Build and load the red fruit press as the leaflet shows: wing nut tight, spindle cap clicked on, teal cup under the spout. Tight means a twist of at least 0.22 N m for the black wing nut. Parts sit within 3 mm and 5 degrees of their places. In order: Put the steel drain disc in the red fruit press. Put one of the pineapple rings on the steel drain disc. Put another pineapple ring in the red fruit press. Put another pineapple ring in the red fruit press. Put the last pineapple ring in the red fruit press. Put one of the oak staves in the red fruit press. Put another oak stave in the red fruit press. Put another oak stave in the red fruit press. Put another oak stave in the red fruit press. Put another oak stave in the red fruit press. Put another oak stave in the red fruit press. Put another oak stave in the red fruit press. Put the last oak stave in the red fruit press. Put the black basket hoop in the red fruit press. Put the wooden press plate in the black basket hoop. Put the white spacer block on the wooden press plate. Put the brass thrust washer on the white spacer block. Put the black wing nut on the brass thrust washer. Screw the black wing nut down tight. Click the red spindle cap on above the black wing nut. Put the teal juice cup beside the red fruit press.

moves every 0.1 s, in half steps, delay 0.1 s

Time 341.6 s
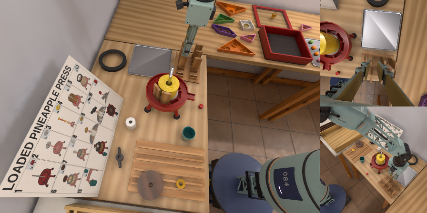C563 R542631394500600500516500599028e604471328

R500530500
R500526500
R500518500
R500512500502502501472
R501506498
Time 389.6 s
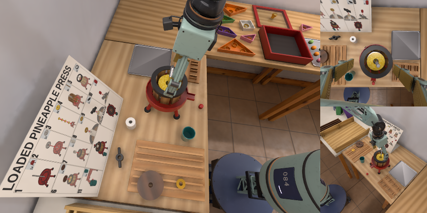C563 R522612338488599503526500597144e607451291

R534506382495528493500
R509528377495528493500
R484546379495528493500
R467552381495526493500
R457554386494526495500
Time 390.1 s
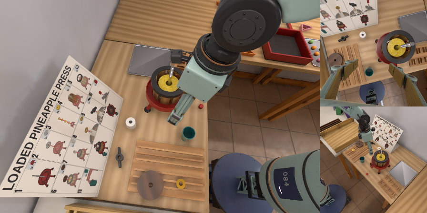C563 R526616307492600505550500586122e609446275

R456556387493526496500
R456556387493524496500
R456558385493524496500
R456558385494526498500
R457556386493526499500
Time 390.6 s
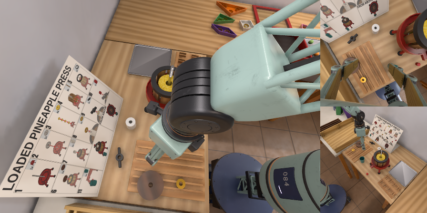C563 R514631277498600504570499572122e591454263

R459554390493524499500
R461552394493522499500
R467548412494518500500
R476542435494514500500
R485536464495508503500
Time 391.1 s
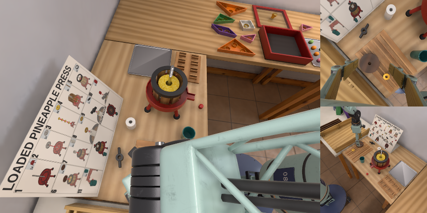C563 R505644251501600502583498556122e576464249

R493528486
R500516497
hold
hold
R500500500
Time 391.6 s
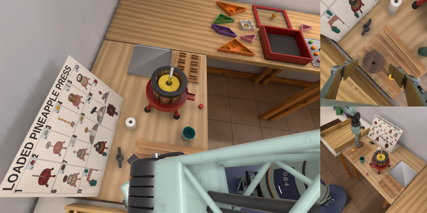C563 R504649248500600501584500554122e572468247

R500504500
R500512500
R500522500
R500530500
R500530500
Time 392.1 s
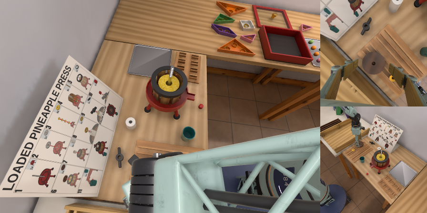C563 R503652248500600500584500554122e570469247

R500522500
R500512500500500500466
R500504500
R500502500
hold
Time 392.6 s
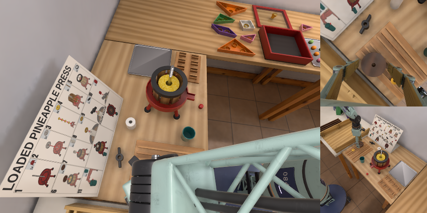C563 R503656248500600500584500554109e567472247

hold
hold
R500498500
R500484500
R502468504
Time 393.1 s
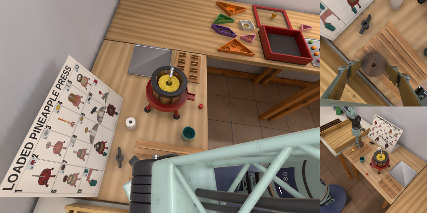C563 R504656248500600500584500554097e567472247

R504448524
R507438548
R514430574
R516428589
R516426597
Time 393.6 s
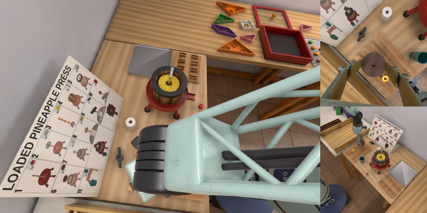C563 R506640260499600500584501554097e577464253

R516426597
R516426597
R516426597
R516426597
R516426597
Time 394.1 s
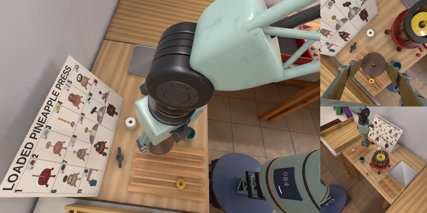C563 R510620285499600499584502554097e591454266

R516426597
R516426597
R516426597
R514428598
R516436602
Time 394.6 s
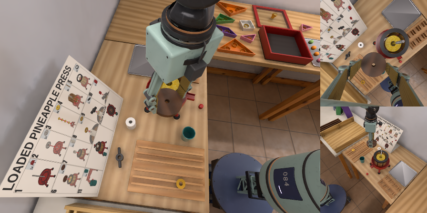C563 R514600311499600499584501554097e604448275

R518448606
R516468605
R516488597
R511504577
R509512555
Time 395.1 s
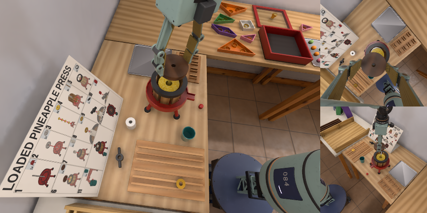C563 R519590337500600498584501554097e609449286

R504518529
R499520510
R500514500
hold
hold
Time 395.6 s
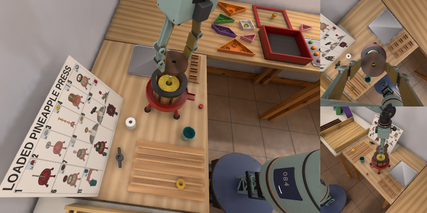C563 R520594343500600500584500554097e607451290

hold
R497508500498500499500
R497518500
R499534502
R500546500
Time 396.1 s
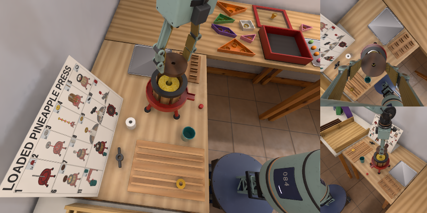C563 R519597343501600500584500554097e606451291

R500566500
R500578500
R500576500
R500558500
R501536498
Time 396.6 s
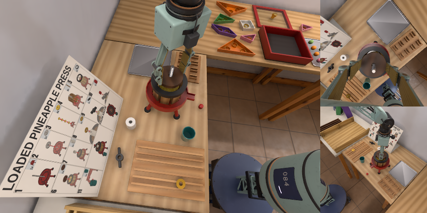C563 R519615343501600499584499554097e598457295

R500520500500500500515
R500508500
hold
hold
hold
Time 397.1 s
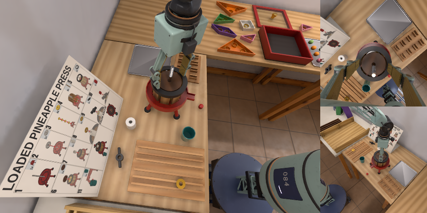C563 R519619343501600499584499554112e596459297

hold
R500484500
R500468497500500500460
R503450484500500500460
R504446464500500500460
R503462434500500500460
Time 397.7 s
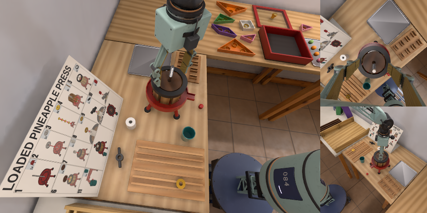C563 R519613342501600499584500554111e599457294

R495488412500500500465
R465510414
R434518429
R410530445
R397534455
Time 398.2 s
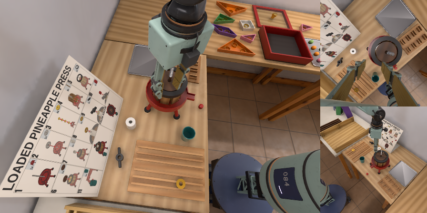C563 R513610322500600501584499554064e598454283

R391536458
R396540462
R410554467499500504500
R430570475
R456582484
